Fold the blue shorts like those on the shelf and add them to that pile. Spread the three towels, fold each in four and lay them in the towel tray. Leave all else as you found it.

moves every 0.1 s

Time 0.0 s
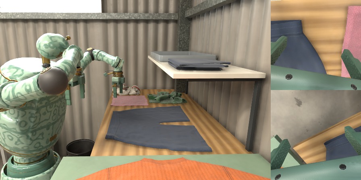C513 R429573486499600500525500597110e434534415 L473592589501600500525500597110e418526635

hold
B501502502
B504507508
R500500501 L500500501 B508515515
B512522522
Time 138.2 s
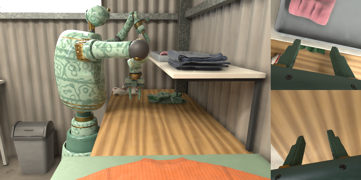C513 R500589554500600504599501488045e505511482 L528501665556583502503500400060e462501709

hold
hold
R505503517502505497500
R510506534503511493500
R512508540503513492500
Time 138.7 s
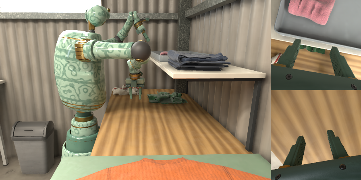C513 R501590559503600505599498483045e508514489 L528501665556583502503500400060e462501709

R512508540504513492500
R512507539504513492500 L499499499
R512507539504513491500
R512507540504513491500
R512507539504513492500
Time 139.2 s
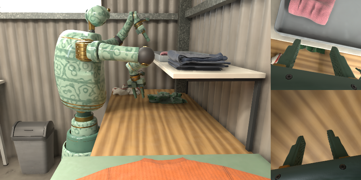C513 R508595583522597509589484456045e514521510 L528501665556583502503500400060e462501709

R512507539504513492500
R512506538504513491500
R511507534506513493500e499503535
R512508529508514495500e498498528
R512508527509514496500e497497525
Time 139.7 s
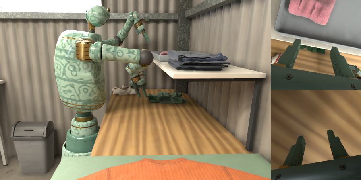C513 R514599602536593510572480434045e513524530 L528501665556583502503500400060e462501709

R512508526509513496500e497498523
R512508526509513496500e496502523
R512507527509514497500e494504524
R512508526509514497500e493508522
R512508526509513496500
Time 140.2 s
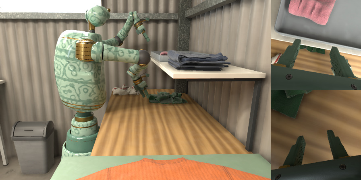C513 R520603616544589515553488416045e510526543 L528501665556583501503500400060e462501709

R512508526509513496500
R512507526509514496500
R511508525509514496500
R510507523509512496500
R506504514506507498500
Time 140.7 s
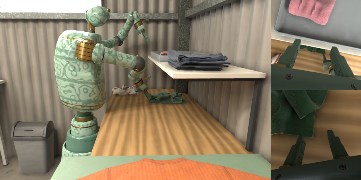C513 R527608631554583516527501404045e504535555 L528501665556583501503500400060e462501709

R502501505
hold
hold
R505506504
R511511508
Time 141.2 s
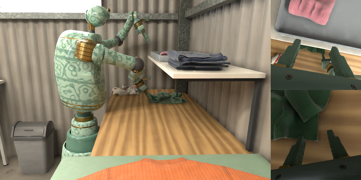C513 R529610633555582517526503403045e502537556 L528501665556583501503500400060e462501709

R512513510501499500500
R512512509
R508510506
R503508503
R501508501
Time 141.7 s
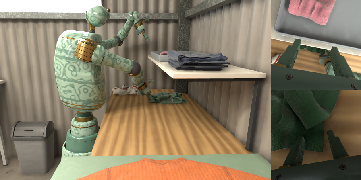C513 R534616637554582518526504404045e497543560 L528501665556583501503500400060e462501709

R501507501
R501504500
hold
hold
R500502499500500500493
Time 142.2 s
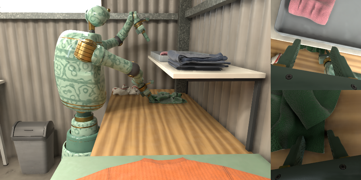C513 R534618638554582519526504404044e496544561 L528501665556583501503500400060e462501709

hold
hold
R500502499
R500502499499500500494
hold
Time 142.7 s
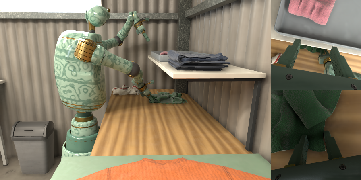C513 R534618638555582519527505404032e496544561 L528501665556583501503500400060e462501709

hold
R500502499499500500493
hold
hold
R500502498500501501494
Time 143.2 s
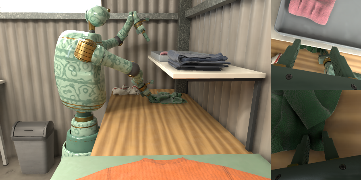C513 R534618638555581519527504404019e496544561 L528501665556583501503500400060e462501709

hold
R500503498499500500500
R500502498499500500494
hold
R501503498
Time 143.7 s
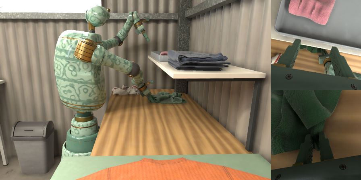C513 R534618638555582519527505404014e496544561 L528501665556583501503500400060e462501709

R501503498499500500493
R501503498499500500493
hold
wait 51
R495496490499498502500
R490489481499495503500
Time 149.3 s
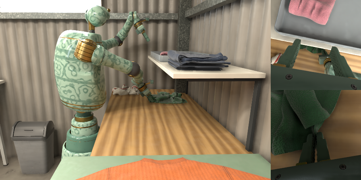C513 R533618638554582519527504404006e498543559 L528501665556583501503500400060e462501709

R489484479499493504500
R489483478499493504500
R489486475498492503500e517481472
R490491471498491502500e516477473
R490493468498491502500e514478471
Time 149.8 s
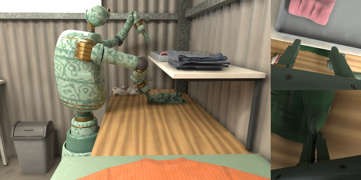C513 R528610625547585524540504409005e509533543 L528501665556583501503500400060e462501709

R490493467497490502500
R490493468497490502500
R490493468498490502500
R490493468498491502500
R490493468497491502500
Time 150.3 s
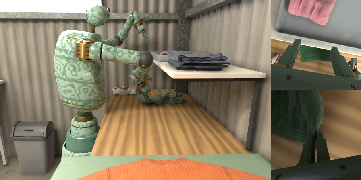C513 R523606606539587529558502418005e514526526 L528501665556583501503500400060e462501709

R490493468497490502500
R490493468498490502500
R490493468498490502500
R491494469498490501500
R493495469498490501500
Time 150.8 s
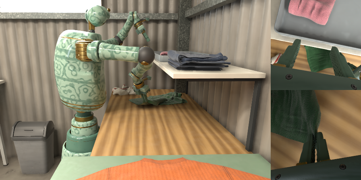C513 R518603589531589532572500431005e514519507 L528501665556583501503500400060e462501709

R495497469498489502500
R496497469498489501500
R496498468498489501500
R497497468498489501500
R497497469498489501500
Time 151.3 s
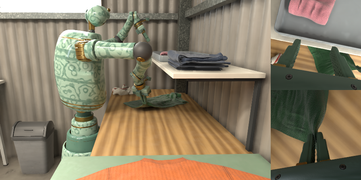C513 R516601571522591535585499447005e509513490 L528501665556583501503500400060e462501709

R496498469498489502500e484495468
R496498468498489502500e480502465
R497498468498489501500e478504465
R497498471499489501500e479503471
R497498482499493500500e487501484
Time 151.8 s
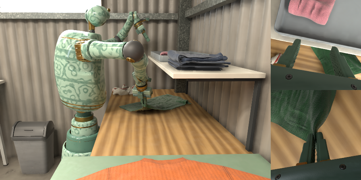C513 R515600555514592536593500464005e498513472 L528501665556583501503500400060e462501709

R499499494
hold
hold
hold
B499499500
